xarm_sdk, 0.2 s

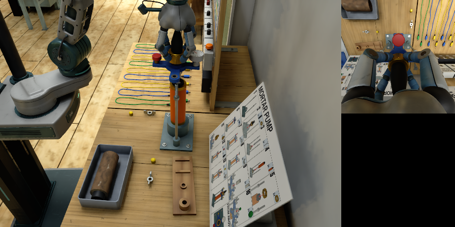R 562 -16 348, -2 0 -100, 77 63 -1, 45, tips 0 -30 156, 31 0 157, 0 33 157, -32 0 157. Base. Camera 542 -793 794, 0 74 -67, 100 -1 -1
arm.set_servo_cartesian([562.1, -16.4, 348.4, -179.3, -0.6, 129.2])
arm.set_gripper_position(237)
arm.move_thumb(0.0, -30.2, 156.3)
arm.move_index(31.4, 0.0, 157.3)
arm.move_middle(0.0, 33.5, 157.4)
arm.move_ring(-32.0, 0.0, 157.4)
base.move(0.0, 0.0, 0.0)

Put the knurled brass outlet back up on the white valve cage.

arm.set_servo_cartesian([568.3, -17.1, 348.3, -179.8, -0.2, 129.1])
arm.set_gripper_position(159)
arm.move_thumb(0.0, -1.2, 141.3)
arm.move_index(-13.6, 2.0, 126.3)
arm.move_middle(0.0, -13.5, 126.4)
arm.move_ring(13.9, 2.0, 126.3)
